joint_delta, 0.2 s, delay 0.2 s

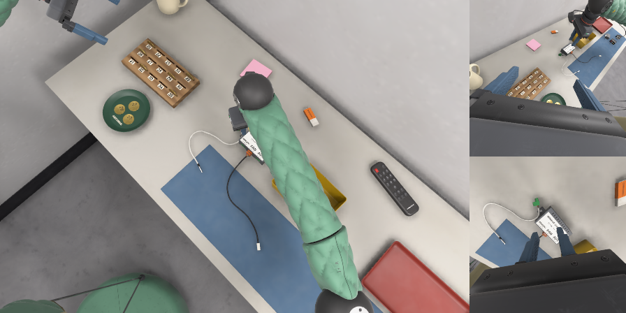R joints 79 26 -72 92 -102 102 9, 832 -21 113, 3 0 -100, 81 -59 3, 36. L joints 53 58 -22 105 -79 80 -22, 779 376 317, 37 -69 -62, -87 -49 3, 110. Torso joints 609. Camera 507 -217 1012, 24 19 -95, 60 -80 -1

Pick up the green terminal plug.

R520412433379521497502500 L500500500502499500502500
